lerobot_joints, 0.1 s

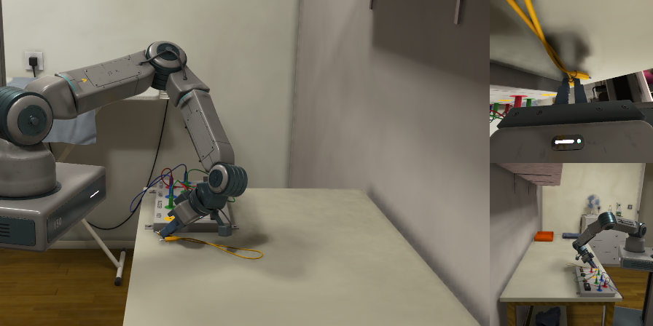R joints -56 74 -54 113 -115 -92 156, 344 155 16, -67 23 -70, -33 -95 1, 10. Torso joints 516. Camera 747 -1271 605, -15 95 -27, 99 17 4
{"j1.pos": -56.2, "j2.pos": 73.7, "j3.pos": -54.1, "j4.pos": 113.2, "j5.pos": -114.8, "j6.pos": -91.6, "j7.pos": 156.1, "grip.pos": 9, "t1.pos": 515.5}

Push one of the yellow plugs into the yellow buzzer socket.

{"j1.pos": -56.3, "j2.pos": 73.8, "j3.pos": -54.1, "j4.pos": 113.3, "j5.pos": -114.8, "j6.pos": -91.4, "j7.pos": 156.1, "grip.pos": 0, "t1.pos": 515.4}
